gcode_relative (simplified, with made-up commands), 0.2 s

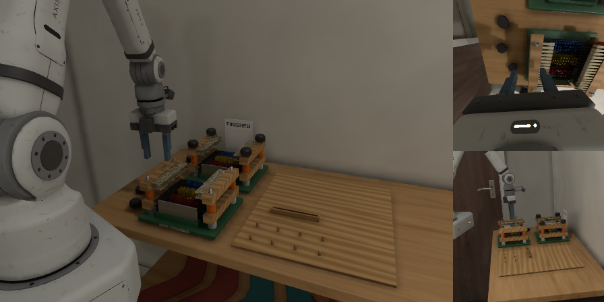R 420 209 150, 1 0 -100, 47 -88 0, 48. Camera -41 -498 491, 66 65 -38, 69 -72 -2

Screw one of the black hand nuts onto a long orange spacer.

G91 G1 X-3.3 Y41.1 Z-15.1 A0.0 B-0.1 C9.8 S48.1
